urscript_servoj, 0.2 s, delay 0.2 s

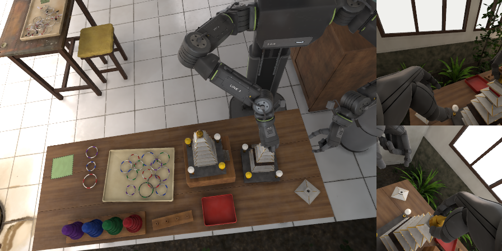R joints 117 36 -125 108 71 -46 65, 551 -104 1124, -2 -1 -100, 95 31 -2, 18, tips 13 24 104, 19 55 105, 5 56 105, -8 34 48, -18 34 43. L joints 74 49 -82 112 50 -45 91, 554 60 1115, 3 -64 -77, -100 -6 0, 29, tips 12 -11 105, 12 -67 106, 6 -37 62, -8 -34 55, -18 -33 50. Torso joints 845. Base. Camera 896 -281 2073, -41 -14 -90, -3 99 -14
servoj([2.0421, 0.6263, -2.1732, 1.8911, 1.2340, -0.8037, 1.1335]) # right
rq_move(197) # right
set_thumb([0.013, 0.024, 0.104]) # right
set_index([0.019, 0.055, 0.105]) # right
set_middle([0.005, 0.056, 0.105]) # right
set_ring([-0.008, 0.034, 0.048]) # right
set_little([-0.018, 0.034, 0.043]) # right
servoj([1.2927, 0.8518, -1.4243, 1.9533, 0.8791, -0.7773, 1.5956]) # left
rq_move(163) # left
set_thumb([0.012, -0.011, 0.105]) # left
set_index([0.012, -0.067, 0.106]) # left
set_middle([0.006, -0.037, 0.062]) # left
set_ring([-0.008, -0.034, 0.055]) # left
set_little([-0.018, -0.033, 0.050]) # left
set_torso([0.845])
set_base([0.000, 0.000, 0.0000])

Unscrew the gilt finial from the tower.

servoj([1.7444, 0.7238, -1.8289, 1.5832, 2.0239, -0.8599, -0.5636]) # right
rq_move(244) # right
set_thumb([0.013, 0.035, 0.101]) # right
set_index([0.019, 0.050, 0.104]) # right
set_middle([0.005, 0.050, 0.103]) # right
set_ring([-0.009, 0.035, 0.047]) # right
set_little([-0.018, 0.035, 0.042]) # right
servoj([1.2915, 0.8515, -1.4252, 1.9507, 0.8805, -0.7751, 1.5940]) # left
rq_move(164) # left
set_middle([0.006, -0.037, 0.061]) # left
set_little([-0.018, -0.033, 0.049]) # left
set_torso([0.846])
